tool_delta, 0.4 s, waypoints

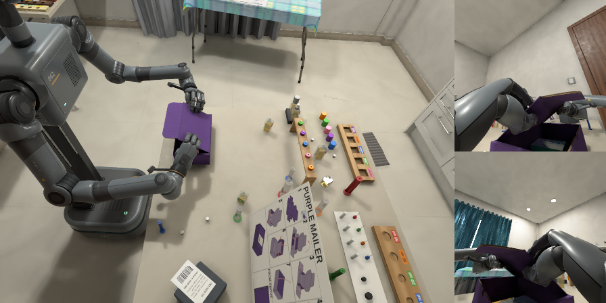R -108 813 669, 4 34 94, 52 -81 27, 8, tips 16 35 123, 25 60 124, 6 58 123, -13 56 120. L -106 817 836, 2 35 -94, -52 80 29, 8, tips 17 -37 123, 25 -62 124, 6 -60 123, -14 -58 120. Base. Camera 941, 5 80 60, 100 -6 0

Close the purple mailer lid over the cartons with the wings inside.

R500492496508500497519t500487499i501513500m500514501r499514500 L500507498491499502519t500514500i501489500m500487501r499485501 B500500500
